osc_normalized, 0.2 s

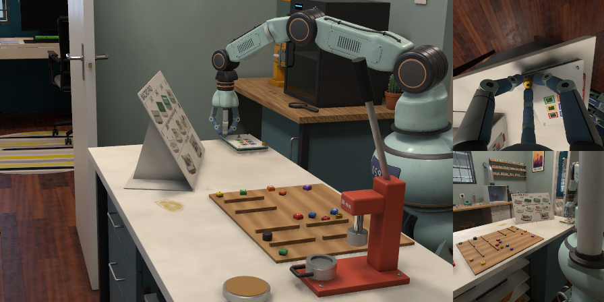R 351 -574 37, -1 0 -100, -69 73 1, 21, tips 0 -19 147, 16 9 146, -16 9 147. Base. Camera 1094 1587 590, -32 -91 -26, -95 32 2

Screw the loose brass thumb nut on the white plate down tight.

[0.003, -0.006, 0.077, 0.000, 0.000, 0.055, 0.70, 0.000, 0.000, 0.000, 0.000, 0.000, 0.000, 0.000, 0.000, 0.000, 0.000, 0.000, 0.000]
